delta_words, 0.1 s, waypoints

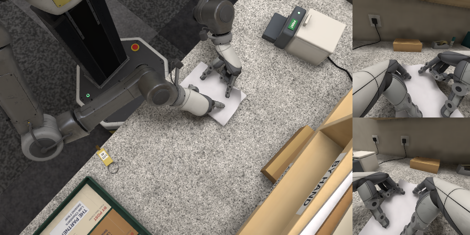R 96 916 288, 30 85 44, 81 2 -59, 73, tips 9 -10 133, 17 112 134, 7 47 80, -11 43 71. L 131 927 325, -36 79 -50, -83 -3 56, 61, tips 10 4 135, 17 -99 138, 7 -47 75, -11 -45 66. Camera 953, -1 97 23, 100 1 0

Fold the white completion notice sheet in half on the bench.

R right 0 close 1t500500500i500500500m500500500r500500500 L down 9 tipaway 0 open 1t500501500i500495499m500500500r500500500
